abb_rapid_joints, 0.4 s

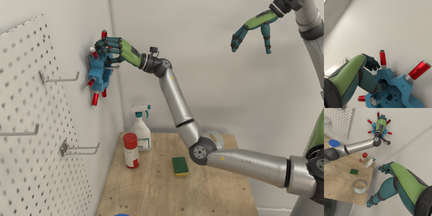R joints 140 21 -75 85 109 -98 49, 391 0 579, 0 0 -100, 91 42 0, 96, tips 15 -12 123, 21 106 124, 4 106 125, -13 107 122, -28 104 102. L joints 83 15 -34 59 -51 -61 73, 799 338 579, 78 59 -20, 0 -31 -95, 48, tips 15 -13 124, 21 -76 125, 4 -76 125, -12 -83 122, -28 -79 109. Camera 131 860 888, 51 -66 -55, -79 -61 -1
T_ROB_R: MoveAbsJ [139.5,21.3,-75.1,85.0,108.6,-97.5,49.3], vmax, fine, tool0;
T_ROB_R: g_MoveTo 96.0;
T_ROB_R: Set_thumb [14.9,-12.0,123.1];
T_ROB_R: Set_index [21.1,105.6,124.2];
T_ROB_R: Set_middle [3.9,106.3,125.3];
T_ROB_R: Set_ring [-12.6,106.7,121.6];
T_ROB_R: Set_little [-28.1,104.4,102.2];
T_ROB_L: MoveAbsJ [83.2,14.6,-34.0,58.9,-50.9,-61.1,72.7], vmax, fine, tool0;
T_ROB_L: g_MoveTo 47.8;
T_ROB_L: Set_thumb [14.8,-13.3,124.0];
T_ROB_L: Set_index [20.8,-76.3,125.3];
T_ROB_L: Set_middle [4.5,-76.1,125.0];
T_ROB_L: Set_ring [-12.3,-83.3,121.6];
T_ROB_L: Set_little [-27.7,-78.7,109.2];

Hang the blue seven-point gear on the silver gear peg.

T_ROB_L: MoveAbsJ [82.2,14.8,-33.7,61.9,-50.4,-62.5,71.0], vmax, fine, tool0;
T_ROB_L: g_MoveTo 44.5;
T_ROB_L: Set_thumb [14.8,-17.1,124.1];
T_ROB_L: Set_index [20.7,-77.0,125.2];
T_ROB_L: Set_middle [3.7,-76.5,125.0];
T_ROB_L: Set_ring [-12.2,-77.7,121.7];
T_ROB_L: Set_little [-27.6,-78.5,109.1];
